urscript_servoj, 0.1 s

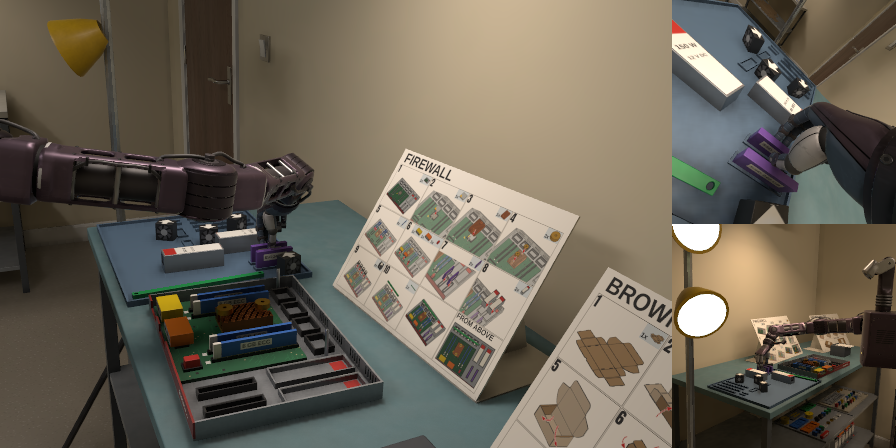R joints 78 41 -86 60 115 -59 -57, 601 -194 45, 0 0 -100, 42 91 0, 16, tips 13 25 104, 20 53 105, 5 54 105, -8 34 55, -18 32 50. Torso joints 648. Base. Camera -286 -1088 554, 73 59 -34, 64 -77 4
servoj([1.3673, 0.7134, -1.4977, 1.0405, 2.0019, -1.0299, -0.9933])
rq_move(205)
set_thumb([0.013, 0.025, 0.104])
set_index([0.020, 0.053, 0.105])
set_middle([0.005, 0.054, 0.105])
set_ring([-0.008, 0.034, 0.055])
set_little([-0.018, 0.032, 0.050])
set_torso([0.648])
set_base([0.000, 0.000, 0.0000])

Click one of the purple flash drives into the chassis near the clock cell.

servoj([1.3686, 0.7058, -1.4985, 1.0273, 2.0035, -1.0397, -0.9946])
rq_move(233)
set_thumb([0.012, 0.029, 0.104])
set_index([0.020, 0.049, 0.105])
set_middle([0.005, 0.049, 0.105])
